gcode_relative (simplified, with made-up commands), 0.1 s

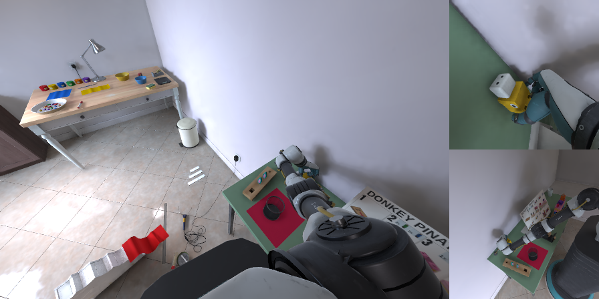R 290 -661 39, -50 1 -86, -2 -100 -1, 49, tips 15 3 124, 15 91 125, 6 44 75, -10 40 66, -22 39 60. Base. Head -25 46. Camera 64 -40 769, 63 -29 -72, -42 -91 0

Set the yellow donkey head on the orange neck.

G91 G1 X0.1 Y0.0 Z-1.2 A0.0 B0.0 C0.0 S41.5
M100 (thumb) 0.0 1.6 0.0
M100 (index) 0.0 -1.4 0.0
